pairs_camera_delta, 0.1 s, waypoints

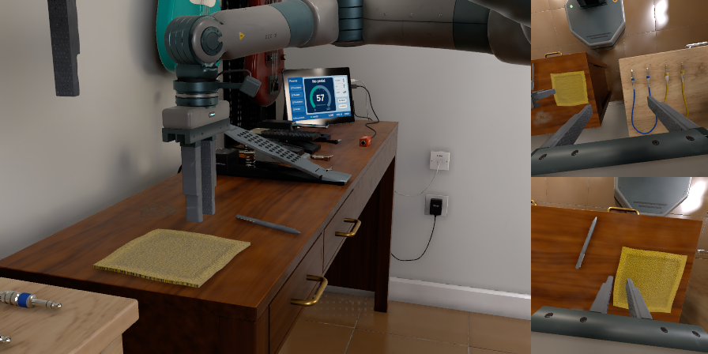R -101 52 902, 0 97 24, -38 23 -90, 30. L -237 -84 559, 0 97 24, -32 23 -92, 128. Camera 1068, 0 -97 -24

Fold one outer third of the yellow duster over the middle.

R: position x=+0 y=+21 z=+7 rotation rx=-0.2 ry=-0.5 rz=+0.2 | L: position x=+0 y=+0 z=+0 rotation rx=+0.0 ry=+0.0 rz=+0.0
